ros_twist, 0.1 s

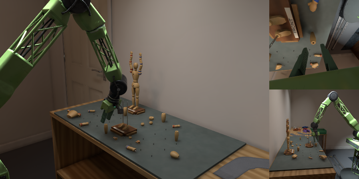R 732 41 929, -10 39 -92, -96 -26 -1, 39. Base. Camera -25 -1042 1487, 64 71 -28, 75 -67 1

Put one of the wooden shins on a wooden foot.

twist: {linear: {x: 0.000, y: 0.000, z: 0.000}, angular: {x: 0.00, y: 0.00, z: 0.00}}
gripper: {position: 0.039}
cmd_vel: {linear: {x: 0.000, y: 0.000}, angular: {z: 0.00}}
